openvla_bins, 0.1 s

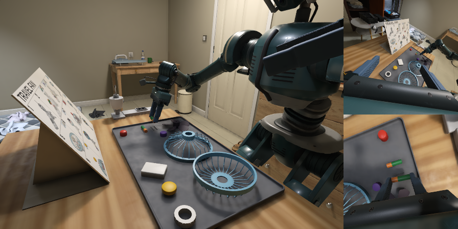R -78 12 819, -30 93 23, -37 -34 86, 49. L 142 -76 241, -74 21 63, 54 -38 76, 110. Base. Camera 362, 2 -93 -36

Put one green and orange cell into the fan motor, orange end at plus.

126 123 133 128 142 131 102 128 128 128 128 128 128 255 128 128 128
